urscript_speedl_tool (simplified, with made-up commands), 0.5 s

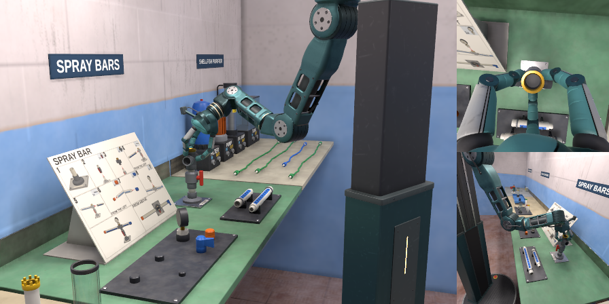R -132 324 1589, -45 89 10, 65 25 72, 34, tips 0 -24 152, 21 12 152, -23 13 153. Base. Camera 504, 0 20 98, 100 1 0

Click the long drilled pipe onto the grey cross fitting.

speedl(in_tool([-0.001, 0.001, 0.002, 0.00, 0.00, 0.00]), a=5)
rq_move(170)
set_thumb([0.000, -0.017, 0.001])
set_index([0.014, 0.010, 0.001])
set_middle([-0.012, 0.007, 0.000])
set_base([0.000, 0.000, 0.000])
